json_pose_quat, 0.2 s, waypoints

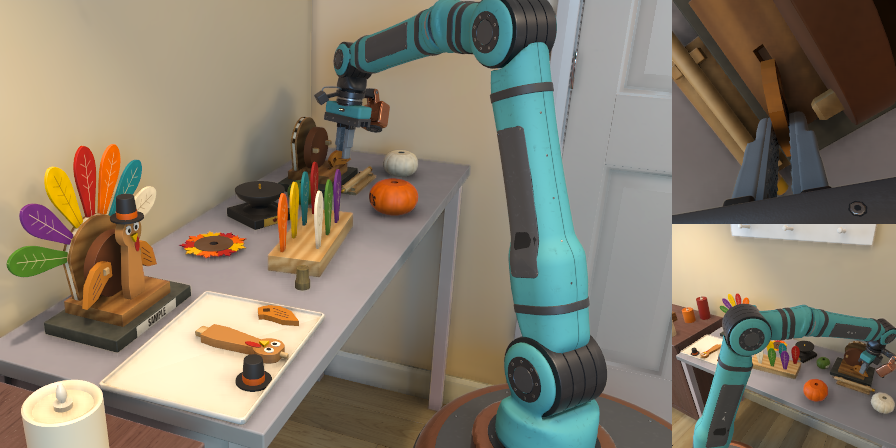R 611 -476 69, 6 14 -99, 91 -41 0, 10. Base. Camera 109 1137 556, 28 -88 -37, -95 -31 2
{"arm": {"position": [0.611, -0.476, 0.069], "rotation": [0.043, -0.837, -0.542, -0.065], "gripper": 0.010}, "base": [0.000, 0.000, 0.000]}

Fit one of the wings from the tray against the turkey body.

{"arm": {"gripper": 0.000}}
